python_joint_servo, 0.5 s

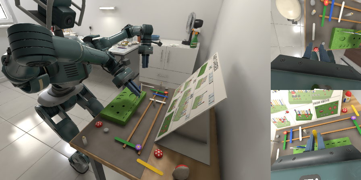R joints 120 12 -111 118 -118 78 -68, 467 3 102, 75 0 -66, 1 -100 0, 11. L joints 130 69 -112 116 -65 83 -141, 398 261 131, 11 -25 -96, -13 -96 24, 24. Torso joints 235. Base. Camera 671 -448 432, -37 76 -54, 90 44 0
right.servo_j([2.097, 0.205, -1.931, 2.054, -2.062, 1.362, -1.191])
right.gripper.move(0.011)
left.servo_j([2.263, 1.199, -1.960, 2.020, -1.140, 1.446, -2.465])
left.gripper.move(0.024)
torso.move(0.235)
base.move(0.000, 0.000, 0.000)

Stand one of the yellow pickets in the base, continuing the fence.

right.servo_j([2.100, -0.047, -2.133, 2.203, -2.501, 1.731, -0.734])
right.gripper.move(0.000)
left.servo_j([2.264, 1.199, -1.960, 2.020, -1.140, 1.447, -2.465])
